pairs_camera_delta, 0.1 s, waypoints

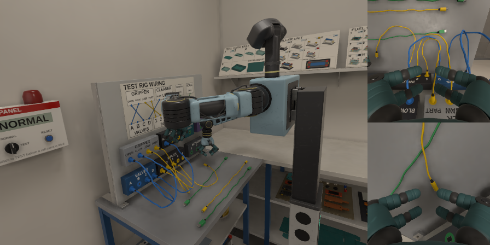R 160 220 1320, 8 97 23, -99 11 -13, 24, tips 19 -20 109, 19 20 109, -19 20 109, -19 -20 109. L -36 103 1006, 7 97 23, -60 23 -76, 20, tips 19 18 109, 19 -18 109, -19 -18 109, -19 18 110. Base. Camera 602, -8 -97 -23

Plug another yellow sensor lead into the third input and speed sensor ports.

R: position x=-1 y=+22 z=-2 rotation rx=-1.0 ry=-12.5 rz=-3.1 grip=+1 thumb thumb_x=+0 thumb_y=-1 thumb_z=+0 index index_x=+0 index_y=+1 index_z=+0 middle middle_x=+0 middle_y=+0 middle_z=+0 ring ring_x=+0 ring_y=+0 ring_z=+0 | L: position x=-1 y=+1 z=-1 grip=+1 thumb thumb_x=+0 thumb_y=+0 thumb_z=+0 index index_x=+0 index_y=+0 index_z=+0 middle middle_x=+0 middle_y=+0 middle_z=+0 ring ring_x=+0 ring_y=+0 ring_z=+0 | base forward=+0 left=+0 turn_left=+0.0
